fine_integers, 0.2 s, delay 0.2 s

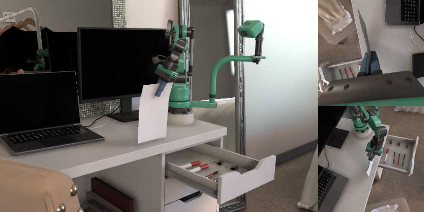R 341 -73 926, 7 -42 -91, -68 -69 26, 2. Camera 1601 11 1148, -98 -6 -21, -7 100 2
34061,-7333,92598,25669,-9876,3092,162

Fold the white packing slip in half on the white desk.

35051,-6261,88694,24302,-8870,1965,0
